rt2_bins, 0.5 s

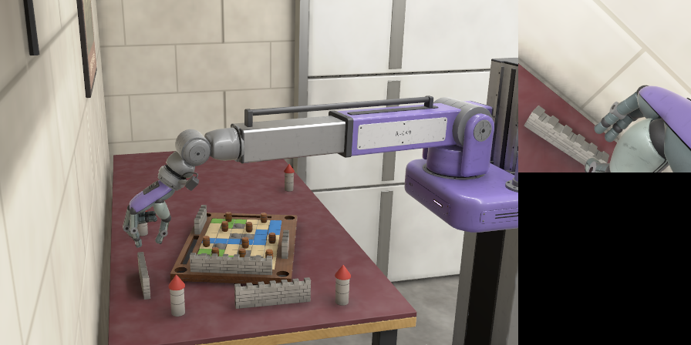R 870 128 100, -1 0 -100, 100 0 -1, 29, tips 15 25 122, 24 70 123, 6 70 123, -8 31 78, -18 32 70. Base. Camera 910 1408 672, -21 -92 -32, -97 23 -1

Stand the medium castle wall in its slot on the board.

0 138 144 116 127 128 134 175 128 128 128 128 128 128 128 128 128 128 128 128 128 128 128 128 128 128
